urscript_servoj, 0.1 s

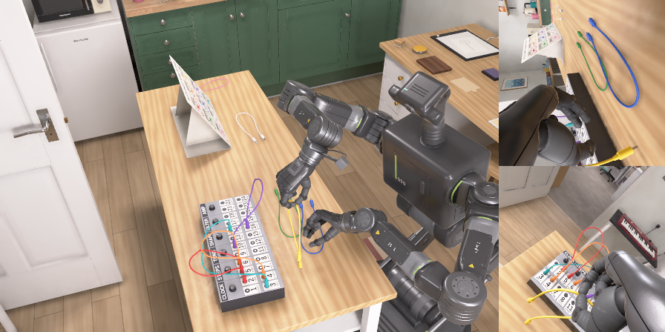R joints 131 21 -87 92 84 -91 72, 528 -25 288, 0 0 -100, 100 -1 0, 0, tips 18 40 106, 19 52 108, 7 45 62, -10 43 56, -22 42 51. L joints 96 35 -88 126 50 -44 -17, 458 -43 95, 72 -21 -67, 28 96 0, 24, tips 15 -27 125, 23 -67 125, 6 -66 125, -10 -40 66, -21 -39 59. Torso joints 177. Base. Camera 1051 780 1213, -34 -70 -63, -87 49 -6
servoj([2.2824, 0.3580, -1.5272, 1.5988, 1.4702, -1.5840, 1.2509]) # right
rq_move(255) # right
set_thumb([0.018, 0.040, 0.106]) # right
set_index([0.019, 0.052, 0.108]) # right
set_middle([0.007, 0.045, 0.062]) # right
set_ring([-0.010, 0.043, 0.056]) # right
set_little([-0.022, 0.042, 0.051]) # right
servoj([1.6678, 0.6169, -1.5391, 2.1962, 0.8734, -0.7596, -0.2934]) # left
rq_move(191) # left
set_thumb([0.015, -0.027, 0.125]) # left
set_index([0.023, -0.067, 0.125]) # left
set_middle([0.006, -0.066, 0.125]) # left
set_ring([-0.010, -0.040, 0.066]) # left
set_little([-0.021, -0.039, 0.059]) # left
set_torso([0.177])
set_base([0.000, 0.000, 0.0000])

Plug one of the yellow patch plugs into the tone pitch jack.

rq_move(254) # right
set_thumb([0.021, 0.060, 0.092]) # right
set_index([0.023, 0.033, 0.093]) # right
set_middle([0.007, 0.045, 0.063]) # right
set_ring([-0.011, 0.042, 0.056]) # right
set_little([-0.021, -0.040, 0.059]) # left
set_base([0.000, 0.000, 0.0002])
